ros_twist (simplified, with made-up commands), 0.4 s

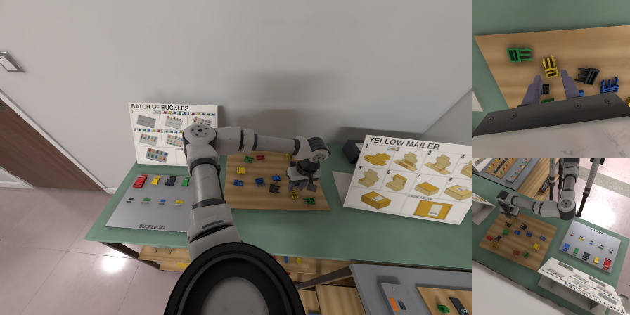R 610 -260 49, 0 1 -100, -13 99 1, 38. Base. Camera 250 -2 623, 69 -1 -73, -2 -100 0

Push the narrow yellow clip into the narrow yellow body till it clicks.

twist: {linear: {x: 0.005, y: 0.001, z: -0.032}, angular: {x: 0.00, y: 0.00, z: 0.00}}
gripper: {position: 0.038}
cmd_vel: {linear: {x: 0.000, y: 0.000}, angular: {z: 0.000}}
